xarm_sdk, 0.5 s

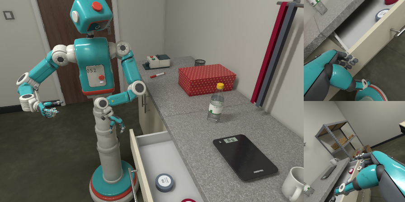R 332 -154 341, 8 100 0, 100 -8 1, 46, tips 10 -8 81, 10 68 82, 4 28 49, -6 27 43, -14 26 39. L 289 61 128, 30 -15 -94, -11 -99 13, 38, tips 10 -3 82, 14 -51 83, 3 -53 83, -8 -51 80, -18 -52 74. Camera 1056 36 773, -82 22 -53, 26 97 0
right.set_servo_cartesian([332.0, -153.8, 340.5, 111.8, -89.6, 153.8])
right.set_gripper_position(623)
right.move_thumb(10.4, -7.9, 81.1)
right.move_index(10.3, 68.4, 82.1)
right.move_middle(4.0, 28.5, 48.6)
right.move_ring(-6.4, 27.0, 43.2)
right.move_little(-13.6, 25.6, 39.2)
left.set_servo_cartesian([288.7, 61.4, 127.9, 172.2, -18.0, -3.7])
left.set_gripper_position(514)
left.move_thumb(9.9, -3.5, 82.0)
left.move_index(13.6, -50.8, 82.7)
left.move_middle(3.0, -52.7, 82.7)
left.move_ring(-8.5, -51.2, 80.0)
left.move_little(-17.6, -52.4, 73.6)

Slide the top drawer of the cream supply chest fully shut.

right.set_servo_cartesian([331.9, -153.2, 340.5, 114.6, -89.6, 151.0])
right.set_gripper_position(626)
right.move_thumb(10.3, -8.2, 81.3)
right.move_index(10.3, 69.7, 82.2)
right.move_middle(4.0, 29.1, 48.0)
right.move_ring(-6.4, 27.0, 43.1)
right.move_little(-14.3, 25.6, 38.5)
left.set_servo_cartesian([337.3, 68.7, 95.0, 201.9, -17.7, -18.6])
left.set_gripper_position(280)
left.move_thumb(9.8, -12.7, 82.1)
left.move_index(13.6, -41.3, 82.7)
left.move_middle(3.0, -43.1, 82.7)
left.move_ring(-8.5, -42.2, 80.0)
left.move_little(-17.9, -58.6, 72.1)
